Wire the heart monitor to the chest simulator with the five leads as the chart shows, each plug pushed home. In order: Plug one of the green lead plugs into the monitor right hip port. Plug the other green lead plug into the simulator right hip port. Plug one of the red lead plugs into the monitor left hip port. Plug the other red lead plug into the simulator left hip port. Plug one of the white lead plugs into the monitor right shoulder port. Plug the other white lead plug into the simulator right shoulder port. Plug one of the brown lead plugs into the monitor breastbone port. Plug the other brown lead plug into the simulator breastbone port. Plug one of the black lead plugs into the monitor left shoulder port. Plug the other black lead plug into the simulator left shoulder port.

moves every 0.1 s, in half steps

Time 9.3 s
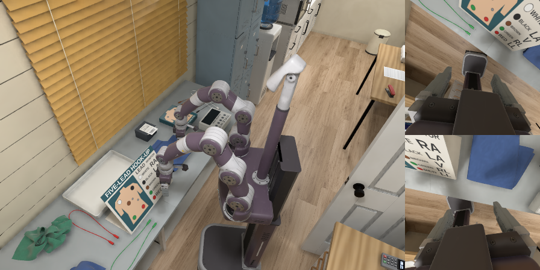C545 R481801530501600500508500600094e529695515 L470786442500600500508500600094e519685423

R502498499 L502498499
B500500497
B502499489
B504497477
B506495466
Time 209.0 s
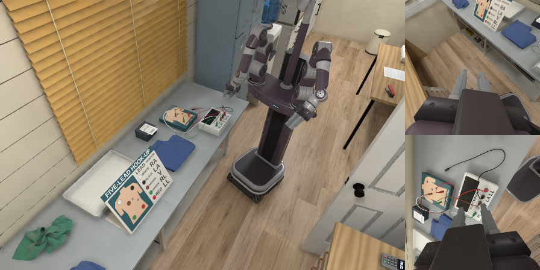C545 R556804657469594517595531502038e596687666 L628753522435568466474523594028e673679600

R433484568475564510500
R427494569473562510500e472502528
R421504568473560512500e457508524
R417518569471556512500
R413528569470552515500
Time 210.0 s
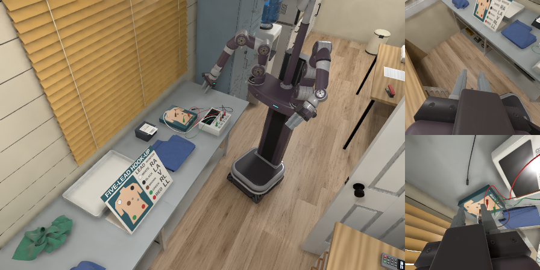C545 R514821688456590494548518414038e573709686 L628753522435568466474523594028e673679600

R441594537471524524500e467618539 Le502500500
R448602530474520526500e469626537 Le500500498
R457606523476518528500e465628535 Le499500496
R468602515480518527500e468622529 Le500500498
R477592509484516527500e479616521 Le500500498
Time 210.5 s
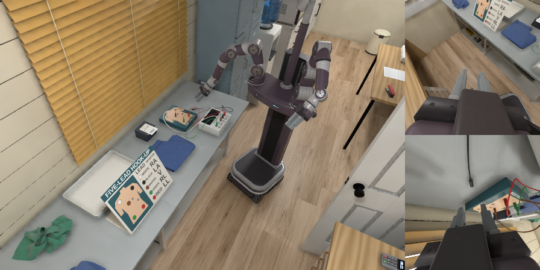C545 R501848695437576484529504404038e562740696 L627753522435568466474523594028e673679600

R484576504489512524500
R490558503493508519500
R496540501496506513500
R500524500497504508500
R502512500499502506500
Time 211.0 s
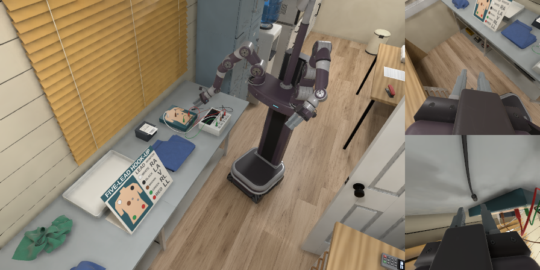C545 R498863695426565483522500402038e560759698 L627753522435568466474523594028e673679600

R502502500
hold
hold
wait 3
R502498498
hold
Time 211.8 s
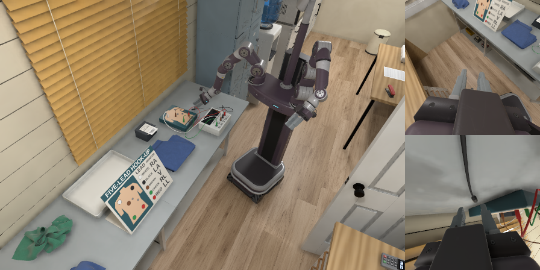C545 R498863695425564484522501402038e561760698 L627753522435568466474523594028e673679600

hold
hold
R500500500500500500490
R499504496500498500500
R499506494500496500500
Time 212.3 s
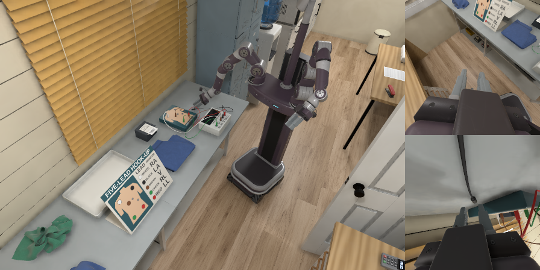C545 R498864694425564483523501403028e560761698 L627753522435568466474523594028e673679600

R501506494500496500500
R501506496500496500500
R499506496498496500500
R499506496
R499508496
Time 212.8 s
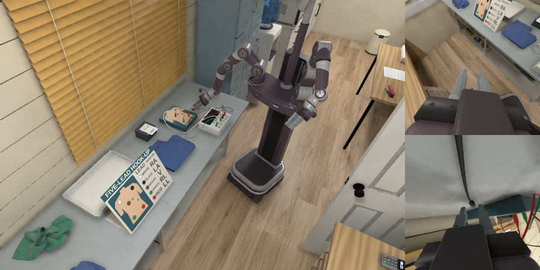C545 R497866693426564480526500403028e560763698 L627753522435568466474523594028e673679600

R497506496
R498506498
R498504498
R500504498
R500506500
